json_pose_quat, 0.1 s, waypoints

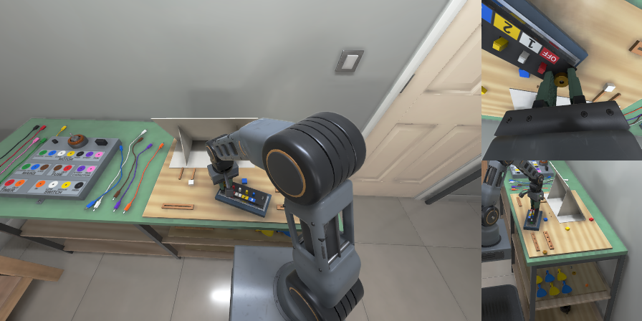R 385 244 84, 0 0 -100, -47 88 0, 22. Base. Head 2 50. Camera 17 169 661, 64 2 -77, 4 -100 0
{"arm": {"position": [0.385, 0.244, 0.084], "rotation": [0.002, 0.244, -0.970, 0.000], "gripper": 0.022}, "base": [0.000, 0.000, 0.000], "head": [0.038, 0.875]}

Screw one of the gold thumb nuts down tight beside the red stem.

{"arm": {"rotation": [0.003, 0.241, -0.970, -0.002], "gripper": 0.028}, "base": [0.001, 0.000, 0.000], "head": [0.035, 0.868]}
